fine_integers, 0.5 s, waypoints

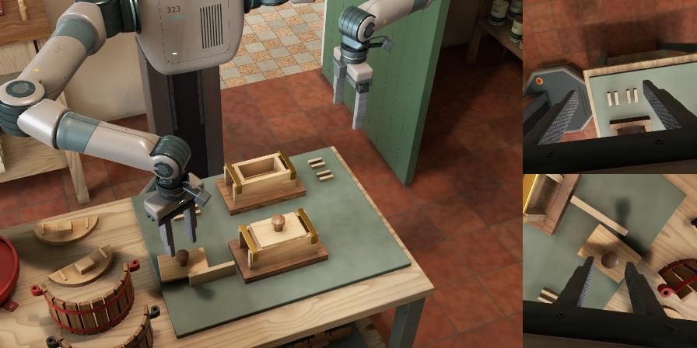R 660 -214 104, 0 0 -100, 39 -92 0, 50. L 440 310 180, 0 0 -100, 100 -1 0, 105. Base. Camera 1673 -407 1247, -69 26 -68, 36 93 0
66022,-21370,10418,-30751,-6270,-56,5009,44018,31038,17978,22282,22114,19,10535,0,0,0

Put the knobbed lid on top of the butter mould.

65995,-21451,6172,-30828,-6289,19,5009,43984,30899,17989,22279,22121,20,10534,-7,-2,-1
